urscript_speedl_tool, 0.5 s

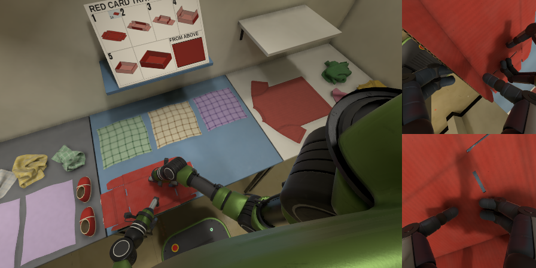R -176 937 269, -2 100 0, 100 2 -8, 34, tips 0 -26 129, 12 24 130, -12 25 130. L -199 900 135, 14 89 42, 28 -45 85, 44, tips 0 31 129, 12 -30 130, -12 -30 131. Base. Camera 940, 0 86 51, 100 0 0

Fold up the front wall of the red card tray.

speedl(in_tool([0.000, 0.000, 0.000, 0.00, 0.00, 0.00]), a=5) # right
rq_move(158) # right
set_thumb([0.000, 0.000, 0.002]) # right
set_index([0.000, 0.002, 0.000]) # right
set_middle([0.000, 0.000, 0.000]) # right
speedl(in_tool([0.003, 0.005, -0.002, 0.00, 0.00, 0.00]), a=5) # left
rq_move(196) # left
set_thumb([0.000, 0.000, 0.000]) # left
set_index([0.000, 0.000, 0.000]) # left
set_middle([0.000, 0.000, 0.000]) # left
set_base([0.000, 0.000, 0.000])
